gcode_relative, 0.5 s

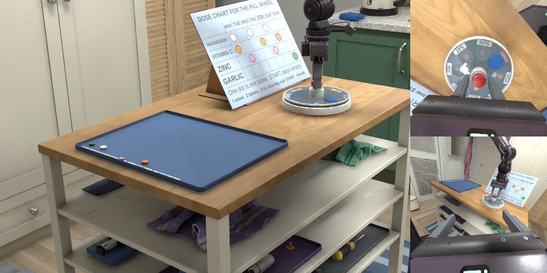R 356 -198 184, 9 97 -23, 96 -2 28, 110. L 533 209 74, 1 0 -100, -100 1 -1, 43. Base. Camera -1182 374 564, 93 9 -36, 8 -100 -4

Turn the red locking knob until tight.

T2 G91 G1 X0.8 Y-0.6 Z0.7 A0.0 B0.1 C47.3 S43.2
